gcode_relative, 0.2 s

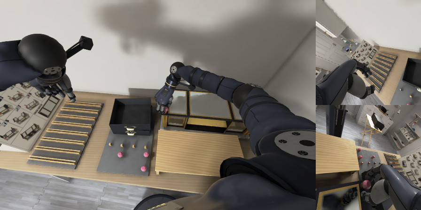R 520 -270 203, 4 -10 -99, -33 94 -11, 36, tips 15 21 124, 24 72 125, 7 72 125, -10 41 66, -21 39 59. L 530 100 475, 0 1 -100, -87 -50 0, 29, tips 15 -25 124, 24 -68 125, 7 -69 125, -10 -40 66, -21 -39 60. Base. Head -25 52. Camera 118 -33 826, 56 -26 -79, -43 -90 0

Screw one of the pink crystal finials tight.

T1 G91 G1 X-0.3 Y0.6 Z-0.5 A-0.1 B0.0 C25.0 S36.2
T2 G91 G1 X0.0 Y0.0 Z0.0 A0.0 B0.0 C0.0 S29.0
